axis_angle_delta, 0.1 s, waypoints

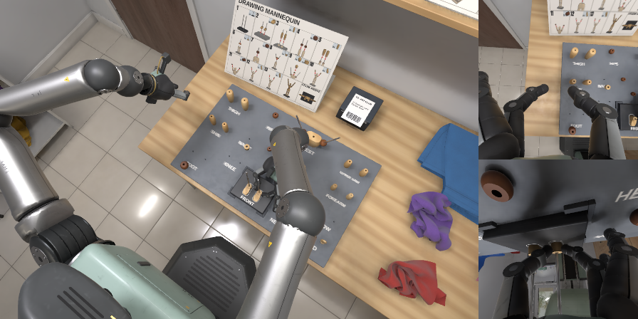R 488 -33 50, -67 11 -73, -17 -98 1, 12, tips 0 -18 144, 23 78 145, 0 12 146, -23 78 145. L 590 343 248, 52 -2 -86, -3 -100 0, 31, tips 0 25 145, 23 -102 129, 0 -23 147, -23 -102 129. Base. Camera 304 -163 1049, 22 25 -94, 55 -83 -9

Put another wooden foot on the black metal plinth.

right position: 0.0 0.0 0.0; rotation: -0.54 0.05 -0.84 0.4; gripper: 1.3; thumb: 0.0 0.0 0.0; index: 0.0 0.0 0.0; middle: 0.0 0.0 0.0; ring: 0.0 0.0 0.0
left position: -0.3 -1.3 -3.6; rotation: -0.02 -0.70 -0.71 4.3; gripper: 3.3; thumb: 0.0 0.1 0.0; index: 0.0 0.0 0.0; middle: 0.0 -0.1 0.0; ring: 0.0 0.0 0.0
base: 0.0 0.0 0.0
